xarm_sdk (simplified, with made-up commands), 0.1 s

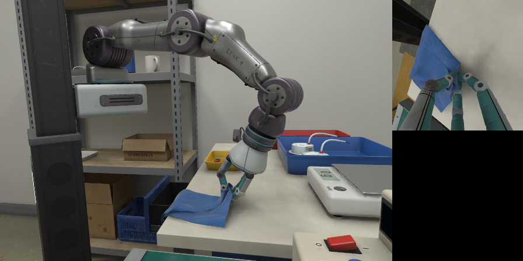R 190 -357 774, -16 43 -89, 58 -69 -43, 0, tips 0 -9 124, 6 3 124, -5 3 124. Camera -153 -757 987, 54 83 -14, 83 -55 -3
arm.set_servo_cartesian([190.3, -356.5, 774.1, -154.1, -8.0, 35.9])
arm.set_gripper_position(2)
arm.move_thumb(0.0, -8.6, 124.4)
arm.move_index(5.8, 3.3, 123.9)
arm.move_middle(-4.6, 2.6, 124.3)

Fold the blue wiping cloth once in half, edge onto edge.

arm.set_servo_cartesian([203.0, -368.3, 773.4, -158.2, -6.3, 36.4])
arm.set_gripper_position(356)
arm.move_thumb(0.0, 24.1, 97.8)
arm.move_index(-28.9, -16.9, 83.0)
arm.move_middle(32.5, -18.8, 80.7)
